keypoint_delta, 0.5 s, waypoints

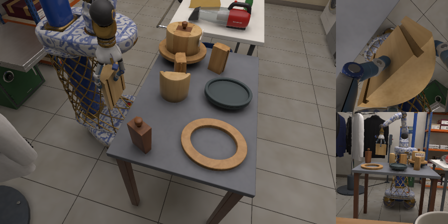R -203 554 628, -6 100 -1, -99 -6 11, 76, tips 0 -11 147, 52 33 148, -55 34 148. Base. Camera 1540, 2 77 64, 100 -3 0

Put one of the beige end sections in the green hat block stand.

R499499500485499502517500498t500514493i494491501m508490501 B561519502
